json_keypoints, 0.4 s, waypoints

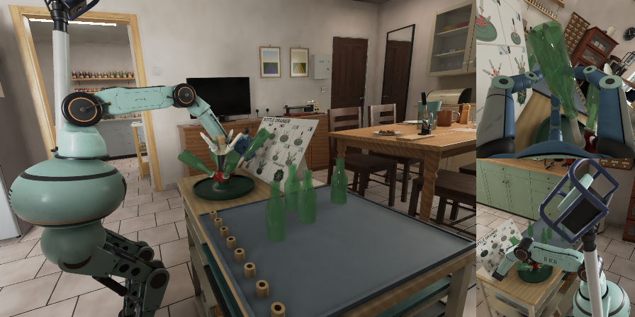R 521 -291 161, -14 -98 17, -99 14 -2, 51, tips 0 -30 145, 34 20 146, -26 15 146. Base. Camera -122 -1000 344, 59 77 -23, 78 -62 -6
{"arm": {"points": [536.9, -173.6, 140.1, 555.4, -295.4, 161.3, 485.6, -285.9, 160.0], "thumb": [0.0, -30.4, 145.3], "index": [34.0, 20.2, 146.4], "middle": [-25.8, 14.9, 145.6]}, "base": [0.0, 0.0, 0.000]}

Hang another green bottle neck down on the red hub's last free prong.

{"arm": {"points": [535.7, -173.4, 136.3, 545.5, -294.1, 158.4, 491.0, -286.2, 157.2], "thumb": [1.0, -23.4, 143.2], "index": [13.7, 9.0, 139.4], "middle": [-13.2, 15.3, 142.2]}, "base": [-0.1, -0.2, 0.000]}
